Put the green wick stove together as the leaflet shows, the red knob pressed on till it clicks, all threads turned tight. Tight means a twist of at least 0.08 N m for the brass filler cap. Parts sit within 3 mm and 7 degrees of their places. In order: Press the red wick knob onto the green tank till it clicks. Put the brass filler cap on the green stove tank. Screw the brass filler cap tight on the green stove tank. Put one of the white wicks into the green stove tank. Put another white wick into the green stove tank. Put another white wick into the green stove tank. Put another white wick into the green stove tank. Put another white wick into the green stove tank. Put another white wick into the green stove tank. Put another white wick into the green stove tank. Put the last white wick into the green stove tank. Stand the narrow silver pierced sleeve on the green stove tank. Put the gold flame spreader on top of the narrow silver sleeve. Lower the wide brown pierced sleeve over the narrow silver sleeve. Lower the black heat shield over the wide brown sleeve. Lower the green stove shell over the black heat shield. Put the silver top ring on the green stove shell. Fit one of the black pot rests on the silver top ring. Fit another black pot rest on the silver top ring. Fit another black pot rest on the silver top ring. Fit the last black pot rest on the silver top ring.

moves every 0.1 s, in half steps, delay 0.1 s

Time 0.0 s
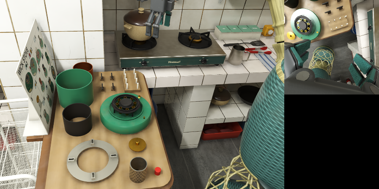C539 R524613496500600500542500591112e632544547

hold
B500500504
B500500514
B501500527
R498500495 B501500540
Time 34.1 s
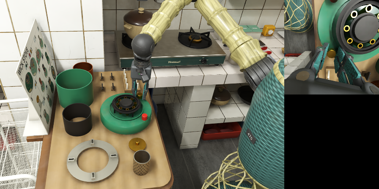C539 R509675471500600500400500500028e568596574

R501500498499396502500
R501500498499402502500
R501498498500410500500e494518504
R501498498500426500500
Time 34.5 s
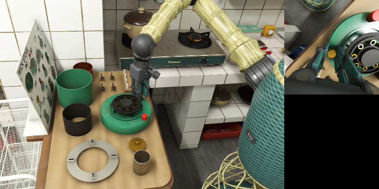C539 R508675471500600500422500438028e568600575

R500502500500446500500
R500500500500466500500
hold
hold
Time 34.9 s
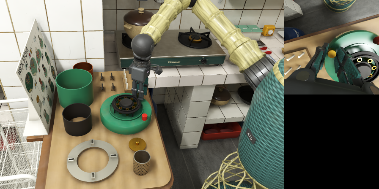C539 R508675471500600500463500407028e567603576

hold
R501500498500510500472
R501498498500522500500
R501498498500546500500
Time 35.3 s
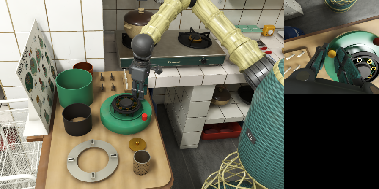C539 R508675471500600500461500408028e567602576

R500498500500570500500e504492500
R500498500500588500500
R501498498500598500500e504484495
R501498498500604500500
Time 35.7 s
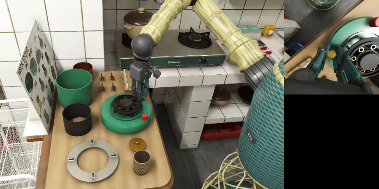C539 R509675471500600499423500436022e568600575

R501498498501604498500e505478491
R499498497501604498500
R499498497501604498500e503476491
R499498497501604498500
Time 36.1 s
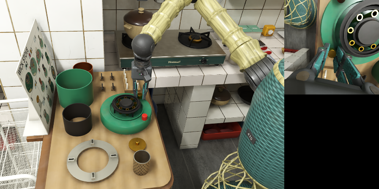C539 R509675472500600499400500508022e569596574

R499498497501604498500e506474489
R499498497500604500500
R498498499500604500500e507474488
R496498499500604500500
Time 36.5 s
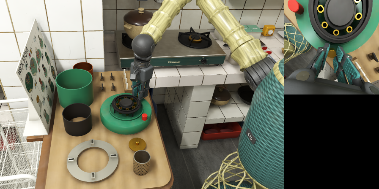C539 R509675471500600500435500576022e570590571

R496498499500604500500e508468484
R498498499500606500500
R498498499500608500500e510464480
R498498499500610500500
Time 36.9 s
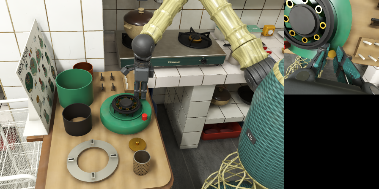C539 R509675471500600500507500600022e572583568

R498500499500610500500e512458474
R498500499500608500500
R500500500501608498500e513452466
R500500500501610498500e513450464
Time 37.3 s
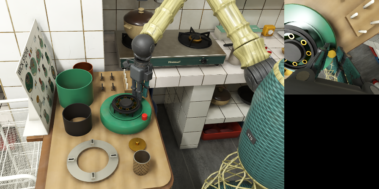C539 R509675471500600499578501563022e574574562

R500500500501610498500
R500500500501604498500e514444452
R502500501503594499500e512450456
R502500501503576499500
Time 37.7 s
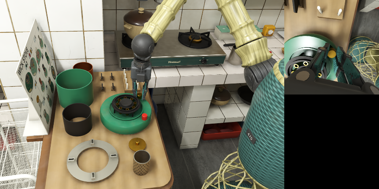C539 R508675471499600499599500488022e577562553

R502500501501556498500
R502500501501536498500e511466459
R502500501501516498500
hold
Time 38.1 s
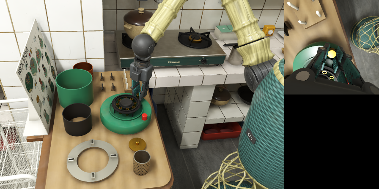C539 R508675471499600499584500446022e580554545

R502498501501500498500
hold
R500500500500500500500
hold
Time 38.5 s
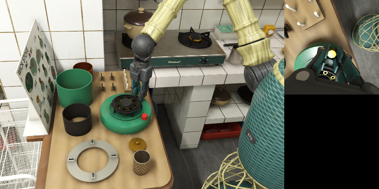C539 R508675471499600499583500444022e580553543

hold
hold
R500500500500500500500
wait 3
R502500501501490498510
R502498501501476498505
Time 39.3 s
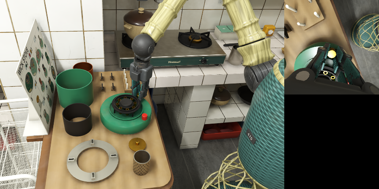C539 R508675471499600499583500444022e580553543

R502498501501452498500e491528531
R501500498500428500500e487544546
R501502498500410500500e484554554
R500500500500398500500
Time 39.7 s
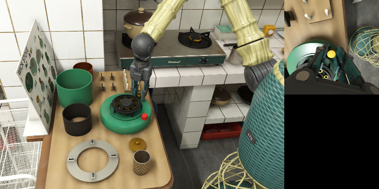C539 R508675471500600500597500475027e579558549

R500498500499392502500e484556549
R501500498499392502500e484558548
R501500498500392500500e485556541
R501500498500390500500
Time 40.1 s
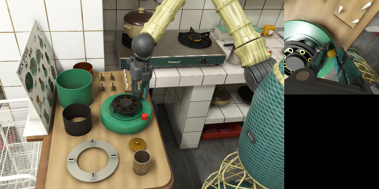C539 R509675471499600500586501551027e575570560

R501500498500390500500e486546531
R501498498499392502500
R500500500500392500500e488542526
R500500500500392500500
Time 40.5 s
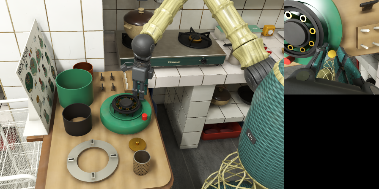C539 R509675471500600500522500598027e573580566

R501500498500394500500e490538520
R501500498500396500500
R500500500500396500500e493532514
R500500500499396502500
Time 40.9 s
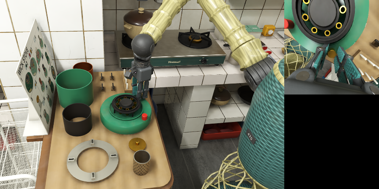C539 R509675471500600500446500584027e570588570

R501500498499396502500e493530512
R501498498500396500500
R501498498500396500500
R501500498500396500500e493526512
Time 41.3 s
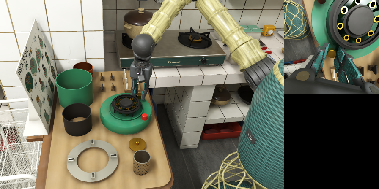C539 R508675471500600500402500521027e569594573

R500500500500398500500
R500500500499398502500
R501498498499402502500e497520507
R501498498500410500500
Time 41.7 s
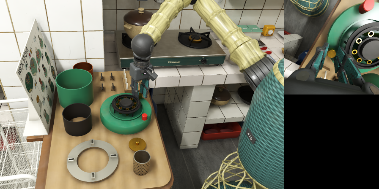C539 R508675472500600500410500455027e568599575

R498500499500426500500
R500502500500446500500e496514505
R503500499500466500500
hold
